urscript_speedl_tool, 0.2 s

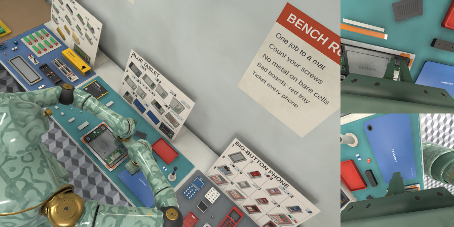R 34 1196 445, 0 100 0, -69 0 -72, 0. L -37 1250 578, 0 100 0, 72 0 -69, 15. Base. Camera 1282, 13 84 53, 99 -15 0

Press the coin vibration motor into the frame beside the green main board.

speedl(in_tool([0.000, 0.000, 0.000, 0.00, 0.00, 0.00]), a=5) # right
rq_move(255) # right
speedl(in_tool([-0.004, 0.018, 0.008, 0.00, 0.00, 0.00]), a=5) # left
rq_move(220) # left
set_base([0.000, 0.000, 0.00])
